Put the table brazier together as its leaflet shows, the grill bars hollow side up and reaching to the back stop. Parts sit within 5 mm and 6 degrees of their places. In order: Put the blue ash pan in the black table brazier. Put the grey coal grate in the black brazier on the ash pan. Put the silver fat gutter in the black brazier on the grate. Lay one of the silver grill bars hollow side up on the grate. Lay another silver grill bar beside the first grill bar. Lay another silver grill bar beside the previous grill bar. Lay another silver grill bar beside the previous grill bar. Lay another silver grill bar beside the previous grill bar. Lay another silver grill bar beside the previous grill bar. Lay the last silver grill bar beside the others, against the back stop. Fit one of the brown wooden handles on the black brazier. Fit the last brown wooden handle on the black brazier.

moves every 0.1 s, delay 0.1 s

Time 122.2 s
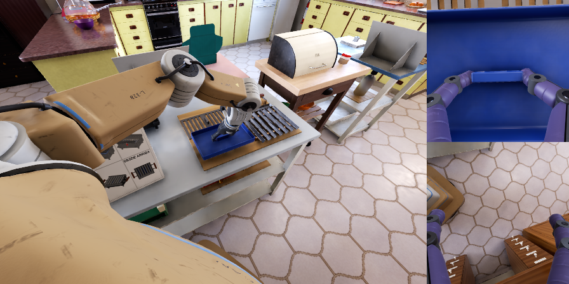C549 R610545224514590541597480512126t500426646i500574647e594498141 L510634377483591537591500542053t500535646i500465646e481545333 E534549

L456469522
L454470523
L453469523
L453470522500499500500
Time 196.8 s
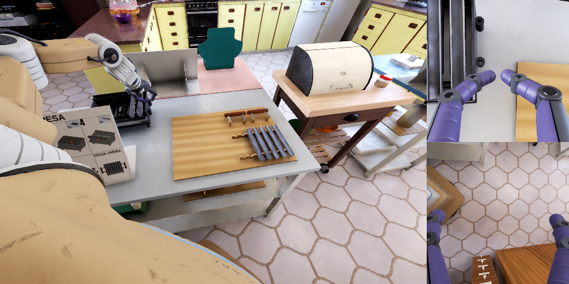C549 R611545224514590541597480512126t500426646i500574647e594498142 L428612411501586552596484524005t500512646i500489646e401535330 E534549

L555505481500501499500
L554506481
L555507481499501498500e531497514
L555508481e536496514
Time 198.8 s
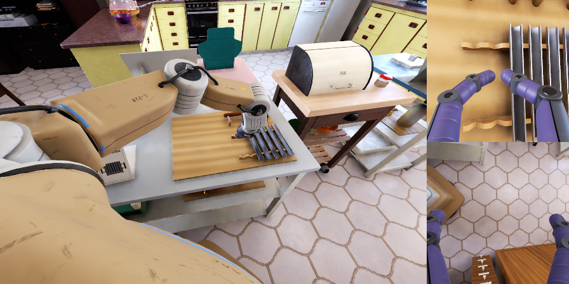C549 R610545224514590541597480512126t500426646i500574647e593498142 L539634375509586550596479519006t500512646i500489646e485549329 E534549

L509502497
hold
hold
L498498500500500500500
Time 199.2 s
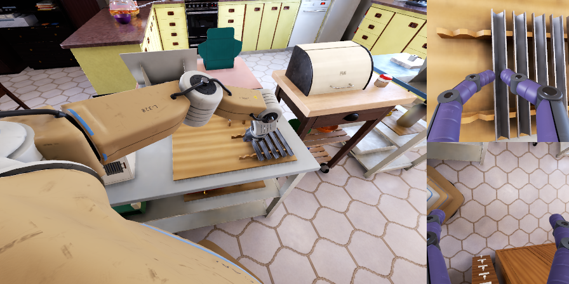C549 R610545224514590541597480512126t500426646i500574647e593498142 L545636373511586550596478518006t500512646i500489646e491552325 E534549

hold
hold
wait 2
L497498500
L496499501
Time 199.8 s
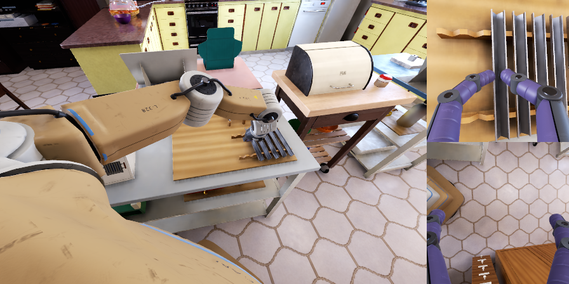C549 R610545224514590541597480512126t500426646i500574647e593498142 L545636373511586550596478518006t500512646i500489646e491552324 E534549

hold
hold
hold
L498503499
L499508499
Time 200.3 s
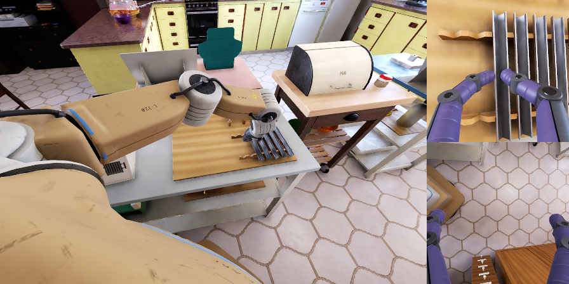C549 R610545224514590541597480512126t500426646i500574647e593498142 L545636374511586550596478518006t500512646i500489646e490552325 E534549

L499512499
L499514499
L498513500
L499510499
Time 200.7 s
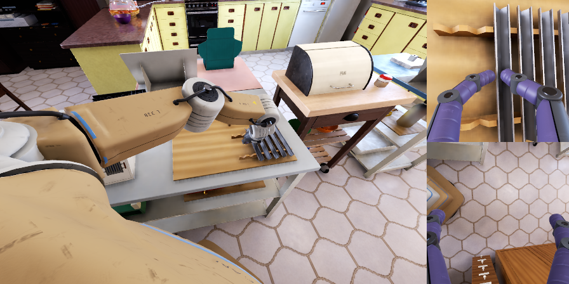C549 R610545224514590541597480512126t500426646i500574647e593498142 L545641374510586550596478518006t500512646i500489646e492555323 E534549

L498504499
hold
hold
L499500499i500504500
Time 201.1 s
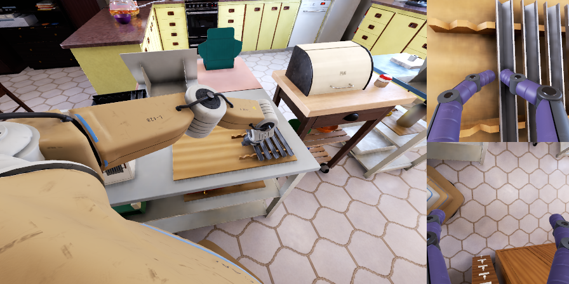C549 R610545224514590541597480512126t500426646i500574647e593498142 L545644374511586550596478518004t500510645i500489646e492557321 E534549

hold
Li500504500
Li500505500
Lt500492496i500514493
Lt500482491i500527483
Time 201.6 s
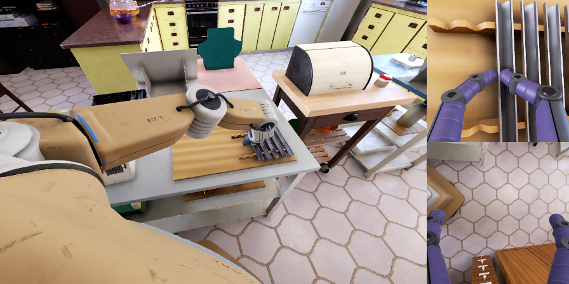C549 R610545224514590541597480512126t500426646i500574647e593498142 L545644374511586550596478518001t500510645i500493647e493558321 E534549

Lt500474484i500536473
L499499499t500478487i500531478
Lt500476485i500533476
hold
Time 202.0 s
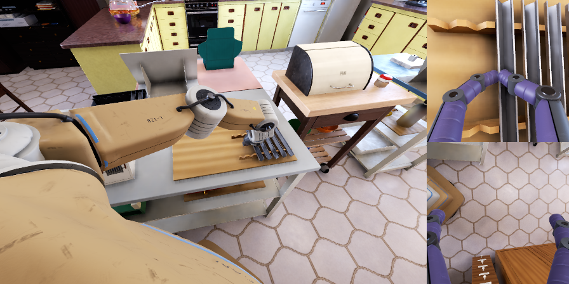C549 R610545224514590541597480512126t500426646i500574647e593498142 L545644374510586550596478518000t500508644i500495645e493558321 E534549

hold
L498491499
L497483499
L493472503
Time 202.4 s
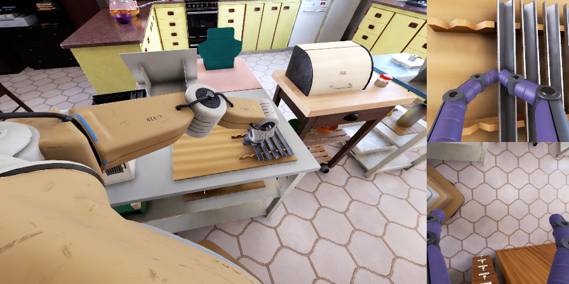C549 R610545224514590541597480512126t500426646i500574647e593498142 L545642374511586550596478518000t500508644i500495645e492557321 E534549

L486467505t500481490i500527483
L473469512500499500500
L460474517t500479487i500530479
L453481521500499500500t500476485i500533476
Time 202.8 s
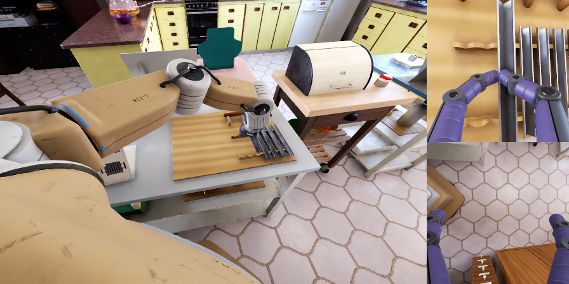C549 R610545224514590541597480512126t500426646i500574647e593498142 L535630378510586551596478518000t500508644i500495645e480546333 E534549

L450483522e455482523
L448485523500499500500
L450486522500499500500
L449487522
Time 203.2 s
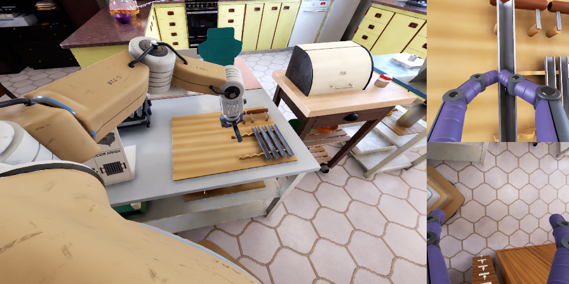C549 R610545224514590541597480512126t500426646i500574647e594498141 L518625386510585551596477519000t500508644i500495645e466541340 E534549

L450488522500499501500
L448488523
L449489522501499500500
L449489522501499500500
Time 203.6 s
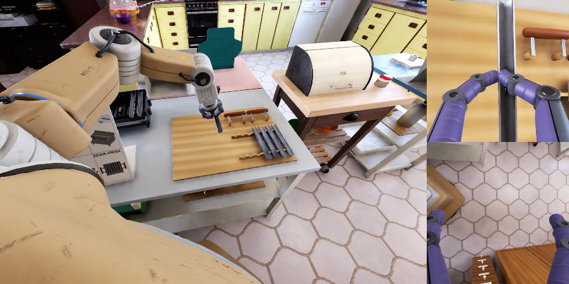C549 R611545224514590541597480512126t500426646i500574647e594498141 L497620395509585551596478520000t500508644i500495645e447537343 E534549

L450490522
L449491522500499500500
L450491522501499500500
L449492522501499500500
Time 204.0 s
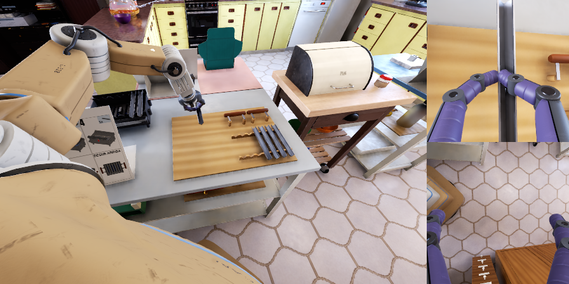C549 R611545224514590541597480512126t500426646i500574647e594498141 L477617405509585552595478521000t500508644i500495645e430535342 E534549

L450492522501499500500
L450493521501499500500e478498493
L449494522
L451495521501499500500
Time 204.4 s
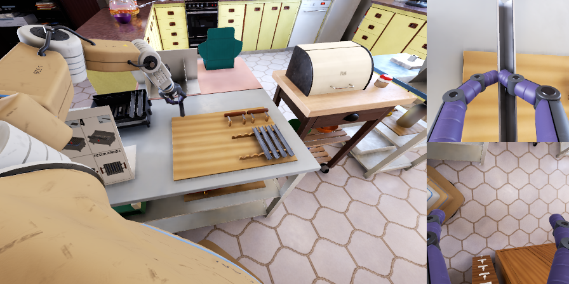C549 R611545224514590541597480512126t500426646i500574647e594498141 L454614416508584553595477522000t500508644i500495645e417535338 E534549

L450495521
L456495519501499501500
L461496517
L471497512501499500500
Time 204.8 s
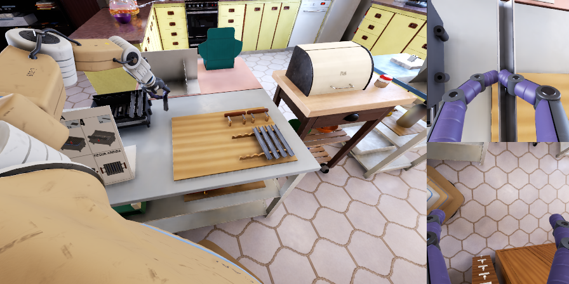C549 R611545224514590541597480512126t500426646i500574647e594498141 L435614424507584554595478522000t500507644i500495645e414536337 E534549

L479497508
L490497503
L497497500
hold
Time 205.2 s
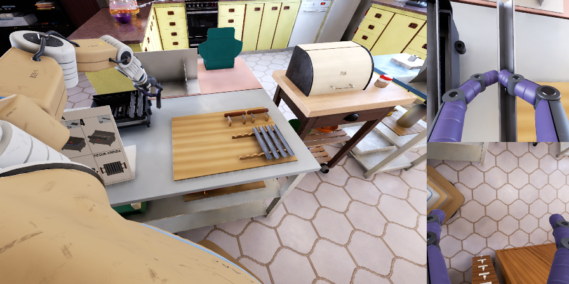C549 R611545224514590541597480512126t500426646i500574647e594498141 L430613427507584554595477523000t500507644i500495645e414537337 E534549

hold
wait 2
L502497498
L503497497
hold
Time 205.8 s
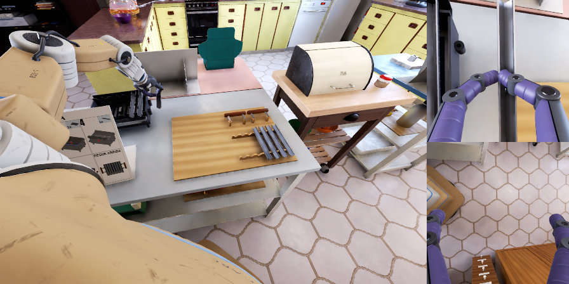C549 R611545224514590541597480512126t500426646i500574647e594498141 L430613427507584554595477523000t500507644i500495645e414537337 E534549

hold
hold
B498502500
B492508500
B483517500
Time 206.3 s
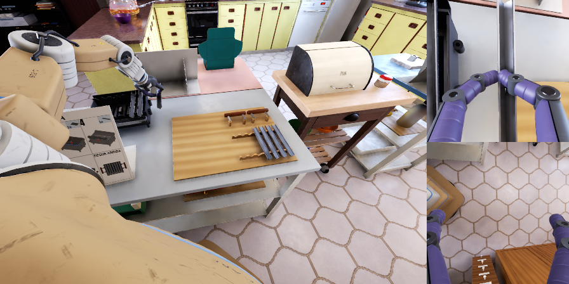C549 R611545224514590541597480512126t500426646i500574647e594498141 L430613426507584554595478523000t500507644i500495645e413537337 E534549

B475525500
B469532500
B464537501
B463538501
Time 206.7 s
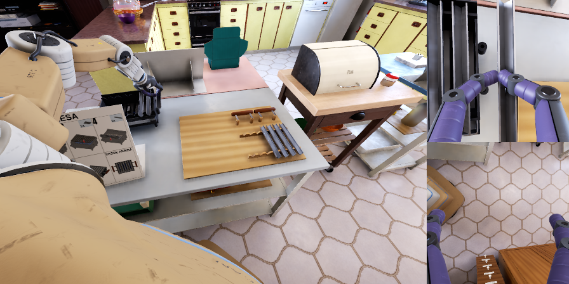C549 R610545224514590541597480512126t500426646i500574647e591498141 L430613426507584554595477523000t500507644i500495645e410537336 E534549

B463538500
B466535500
B470530501
B477523501
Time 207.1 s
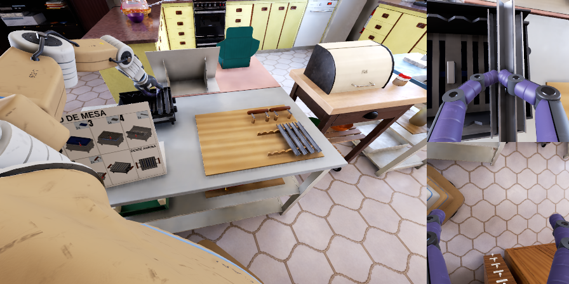C549 R611545224514590541597479512126t500426646i500574647e595498141 L431613426507584554595477523000t500507644i500495645e414537337 E534549

B487514500
hold
hold
hold
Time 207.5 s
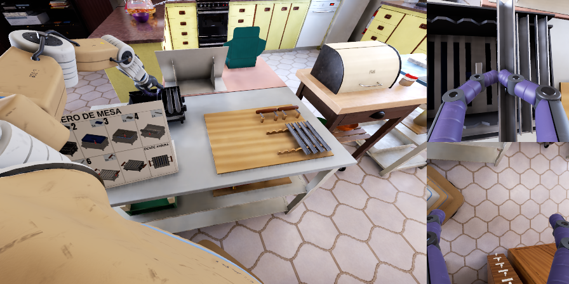C549 R612545224514590541597479512126t500426646i500574647e596498142 L432613427507584554595477523000t500507644i500495645e415537337 E534549

hold
hold
hold
hold
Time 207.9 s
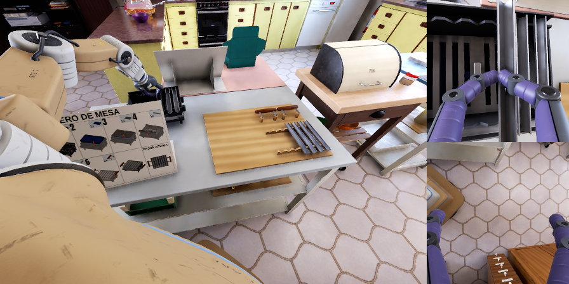C549 R611545224514590541597480512126t500426646i500574647e594498141 L430613426507584554595478523000t500507644i500495645e413537337 E534549

hold
L502501497500499503500
L503505497499499505500
L504512499499499505500
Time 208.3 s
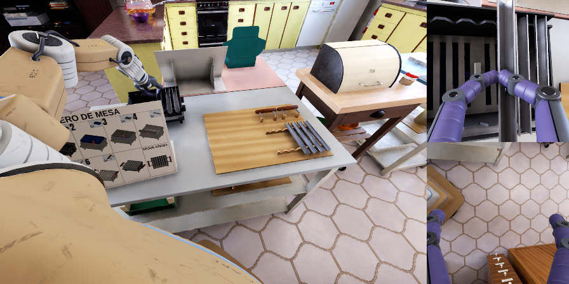C549 R611545224514590541597480512126t500426646i500574647e594498141 L430614426505584554595479523000t500507644i500495645e414537337 E534549

L503517501499499505500
L502517502
L500513502t500481489i500526484
L499506500t500493497i500510496
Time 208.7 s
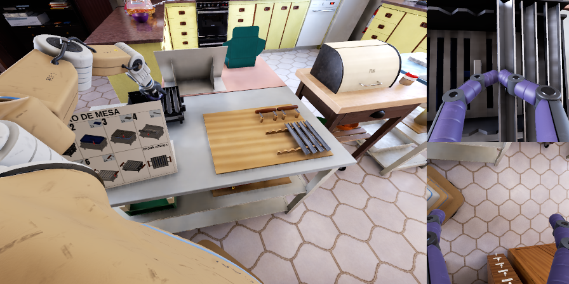C549 R611545224514590541597480512126t500426646i500574647e594498141 L431621427499585553596485525000t500507644i500495645e420540340 E534549

Lt500501500i500499500
hold
L501499499
hold
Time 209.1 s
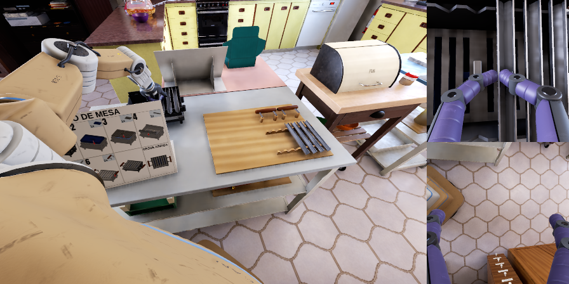C549 R611545224514590541597480512126t500426646i500574647e594498141 L431623427499585553596485525000t500509645i500493646e421541340 E534549

hold
L499498499t500504500i500499499
L498496498t500505500i500498499
L498489498t500505500
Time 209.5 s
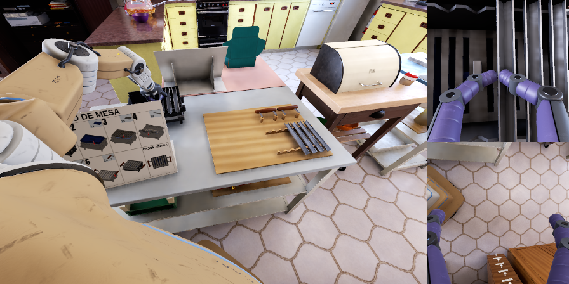C549 R611545224514590541597480512126t500426646i500574647e594498142 L431623428499585553596485525001t500510644i500492645e421542340 E534549

L499481498t500504501
L503472497500499500500t500500501i500497501
L509467494t500499502i500498502
L524473486500498499500t500498501
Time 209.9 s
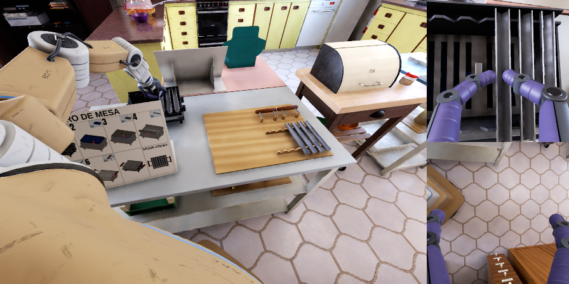C549 R611545224514590541597480512126t500426646i500574647e594498141 L432614427499585553596485525007t500514645i500489645e419538339 E534549

L538485477499497499500t500499500i500503499
L548494473499497499500t500492497i500514495
L551499472500497499500t500498499i500504498
L553503471499497498500t500494498i500508497
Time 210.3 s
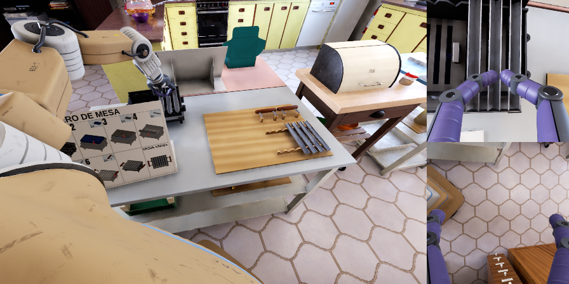C549 R611545224514590541597480512126t500426646i500574647e594498142 L447609419498585553594484529000t500509644i500495644e418533339 E534549

L552505470499497498500t500502502i500494503
L551508472499497498500
L550512472499497498500i500495502e536501509
L548517473499497499500
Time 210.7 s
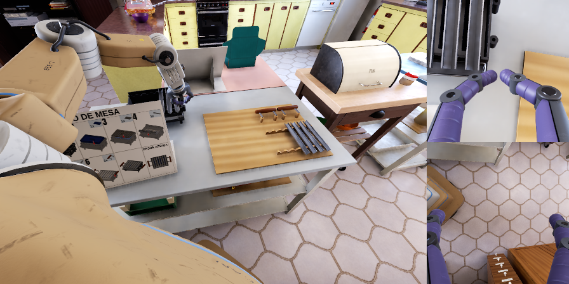C549 R611545224514590541597480512126t500426646i500574647e594498142 L471613406498585552592481534004t500511646i500490647e430533342 E534549

L547520473500497499500
L546523474500497498500
L546524474499497498500
L545524474499497498500
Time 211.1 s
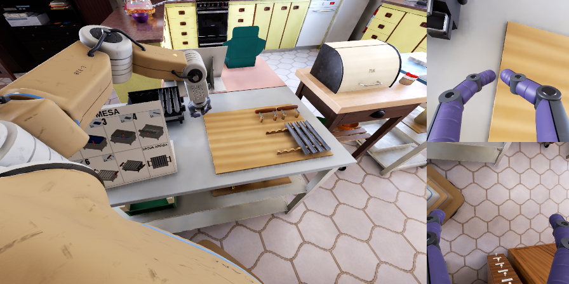C549 R611545224514590541597480512126t500426646i500574647e594498141 L488622396498585552590480537005t500511646i500490647e442536343 E534549

L545524474500497498500
L542522476500497498500
L536519479500498499500
L527515484500498499500
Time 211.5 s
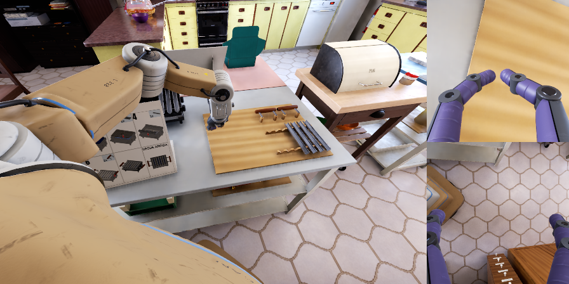C549 R611545224514590541597480512126t500426646i500574647e594498141 L506632386497586551588478542005t500511646i500490647e460544341 E534549

L518509489
L509504494
hold
hold
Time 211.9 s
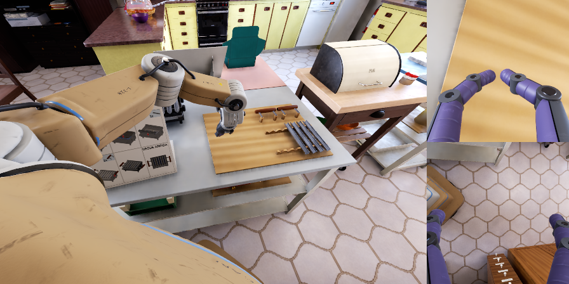C549 R610545224514590541597480512126t500426646i500574647e593498141 L513635383497586551588478543005t500511646i500490647e470548338 E534549

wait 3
L497499500
hold
hold
L498499500
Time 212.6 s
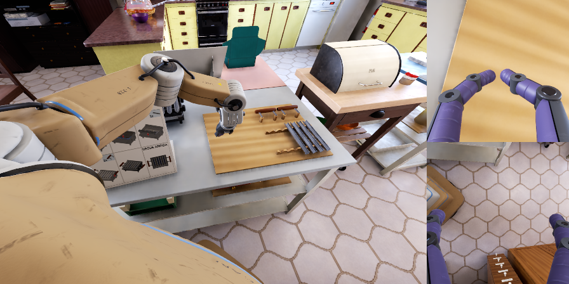C549 R611545224514590541597480512126t500426646i500574647e594498141 L513635383497586551588478543005t500511646i500490647e469548338 E534549

hold
hold
B503498497
B510493489
B520486480
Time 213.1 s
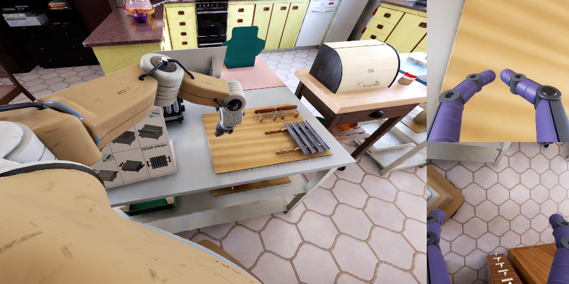C549 R611545224514590541597479512126t500426646i500574647e594498142 L513635383497586551588477543005t500511646i500490647e469548338 E534549

B529479471
B535474463
L502499499 B540471458
B542469456
